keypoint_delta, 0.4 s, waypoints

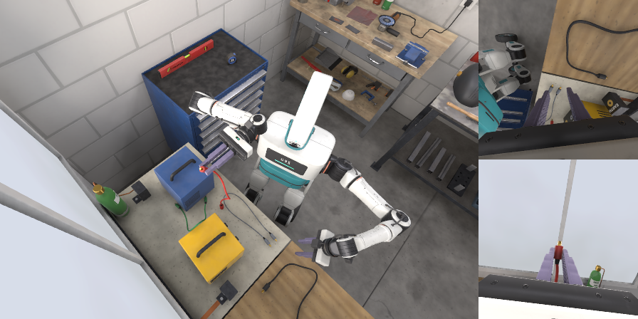R -81 795 404, -72 9 -69, -69 -1 73, 19. L 316 1159 210, -40 91 15, -34 0 -94, 43. Base. Camera 1314, 4 87 49, 100 -4 0

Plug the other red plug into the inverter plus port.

R512499473500501504525502474 L497499501499501500499501500 B493500462
